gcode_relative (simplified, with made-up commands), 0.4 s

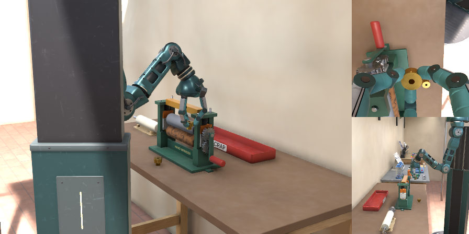R 284 -297 195, -1 0 -100, 10 99 0, 22, tips 0 -18 153, 18 10 153, -17 10 152. Base. Camera -1206 -201 574, 97 -3 -24, -3 -100 1

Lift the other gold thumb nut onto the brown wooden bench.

G91 G1 X-6.9 Y19.7 Z-86.5 A-0.3 B0.2 C-13.6 S7.8
